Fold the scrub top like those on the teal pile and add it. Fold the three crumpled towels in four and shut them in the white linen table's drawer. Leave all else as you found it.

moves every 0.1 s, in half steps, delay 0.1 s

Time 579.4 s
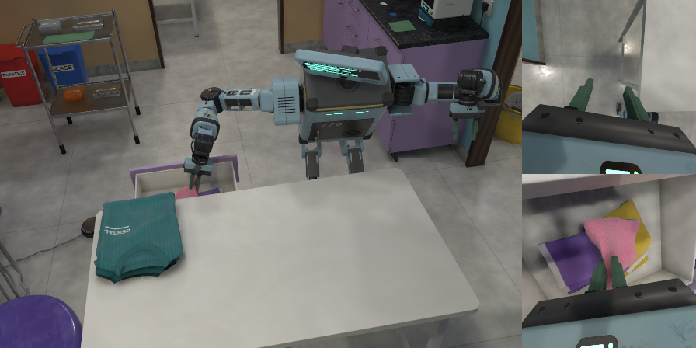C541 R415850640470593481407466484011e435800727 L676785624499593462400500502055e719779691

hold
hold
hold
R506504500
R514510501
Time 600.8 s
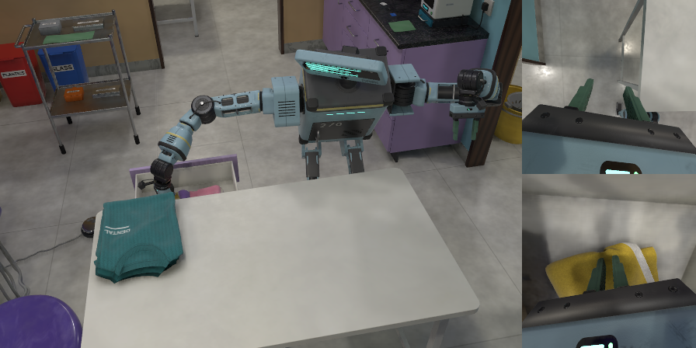C541 R381875633488599494455500589014e428789694 L677785624499593462400500502055e719780690

R508472505
R510464505
R514460505
R518458503
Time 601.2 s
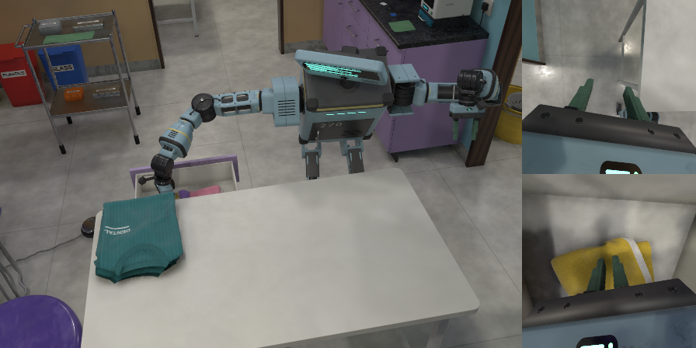C541 R383868634488599493455500589014e428790699 L677785624499593462400500502055e719780690

R520460506e500496526
R520462506
R516470505
R512478501
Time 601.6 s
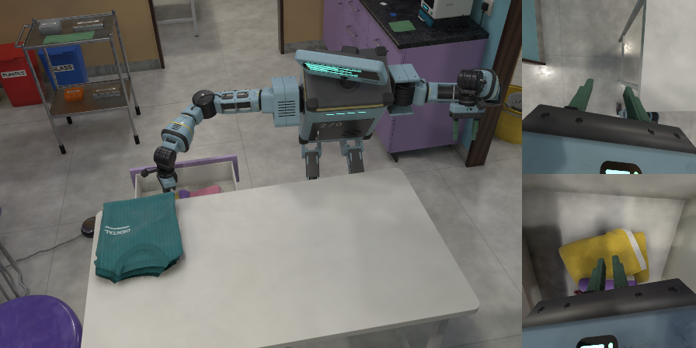C541 R387860635487599493455500589014e429790705 L677785624499593462400500502055e719780690

R506488500
hold
hold
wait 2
R504484504498498502503
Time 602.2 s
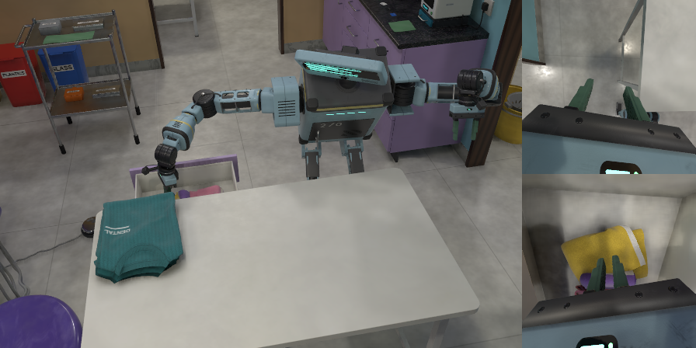C541 R388857636488599493455500589014e429790707 L676785624499593462400500502055e719780690

R507466511496496504495
R511446517492492505500
R512432521490488505493
R514424523489488507500
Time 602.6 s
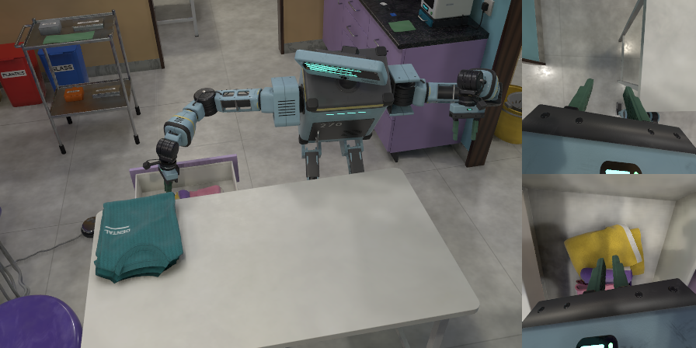C541 R389852637486599491453501588014e430791713 L676785624499593462400500502055e719780690

R514424523489488507493e514500551
R514430525489488507500e514504545
R514440529487486507500e518510550
R515464537485482509500
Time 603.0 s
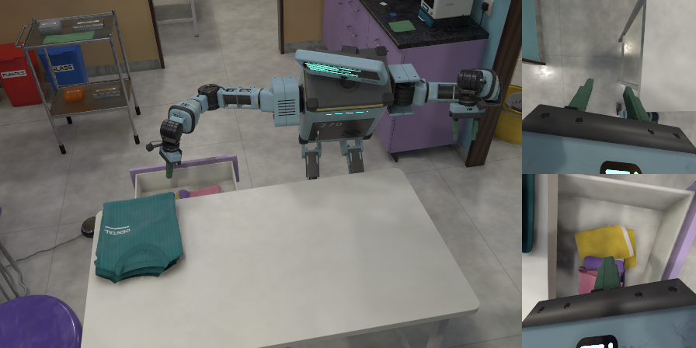C541 R392835643481596480444506583000e432793724 L677785624499593462400500502055e719779691

R516486547483480511500
R516496551481480513500
R516498551479480512500
R516498549481478511500
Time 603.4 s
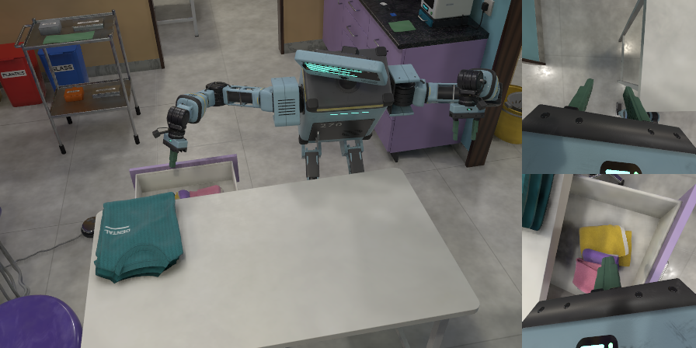C541 R395829653477591465432511573000e440798739 L677785624499593462400500502055e719780690

R518496552481478511500
R518496552481480513500
R516496551481480513500
R516496551479478512500
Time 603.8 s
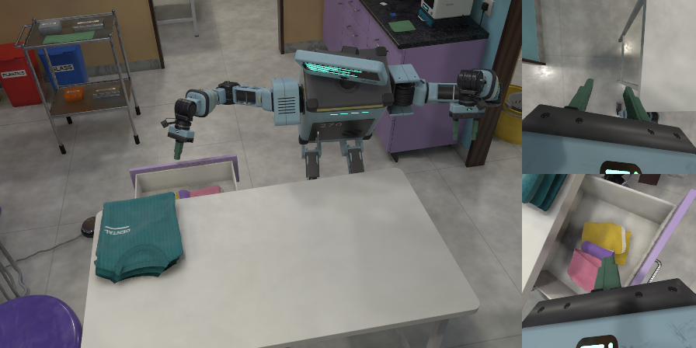C541 R399829664476583449421514559000e452807753 L676785624499593462400500502055e719780690

R518496550481480511500
R515498541485484509500
R510498529489488507500
R505500514494492504500
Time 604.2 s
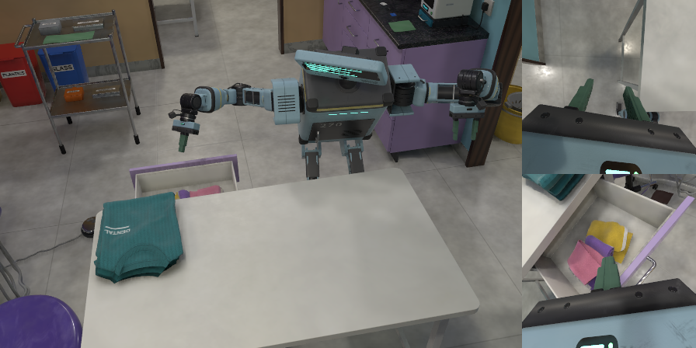C541 R402828674478573435412514545000e465815761 L677785624499593462400500502055e719780690

hold
hold
R502506506496496502500
R503512512492492505500
